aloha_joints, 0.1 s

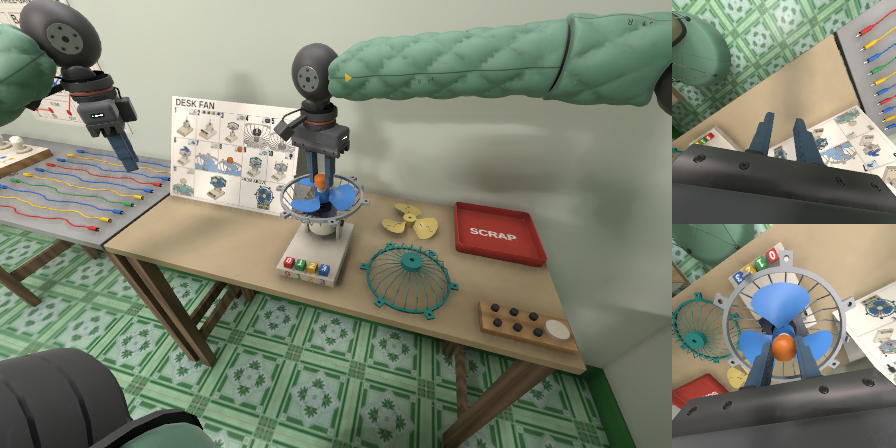R joints 108 5 -96 98 -74 83 -78, 617 254 192, 0 0 -100, 18 98 0, 30. L joints 133 100 -106 125 99 -114 -12, 459 604 247, 0 0 -100, 65 76 0, 28. Torso joints 522. Camera 138 38 510, 71 27 -65, 36 -93 0
[2.313, 1.738, -1.857, 2.183, 1.736, -1.995, -0.210, 0.26, 1.878, 0.083, -1.671, 1.718, -1.289, 1.451, -1.355, 0.27, 0.522]

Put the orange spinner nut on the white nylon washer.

[2.313, 1.738, -1.857, 2.183, 1.736, -1.995, -0.210, 0.26, 1.876, 0.083, -1.672, 1.718, -1.290, 1.450, -1.355, 0.00, 0.522]
